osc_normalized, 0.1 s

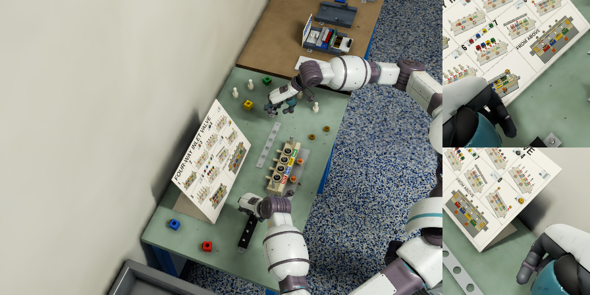R 739 -300 133, 1 -1 -100, 93 36 1, 13, tips 24 35 133, 26 81 136, 8 55 93. L 685 164 53, 2 0 -100, -97 25 -3, 10, tips 24 -37 134, 26 -79 136, 9 -54 93. Base. Camera 334 975 1772, 28 -50 -82, -91 -40 -7

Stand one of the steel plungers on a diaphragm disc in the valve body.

[0.000, 0.000, 0.000, 0.000, 0.000, 0.000, 0.78, 0.000, 0.000, 0.000, 0.000, 0.000, 0.000, 0.000, 0.000, 0.000, -0.005, -0.013, -0.019, 0.000, 0.000, 0.000, 0.83, 0.000, 0.000, 0.000, 0.000, 0.000, 0.000, 0.000, 0.000, 0.000, 0.000, 0.000, 0.000]
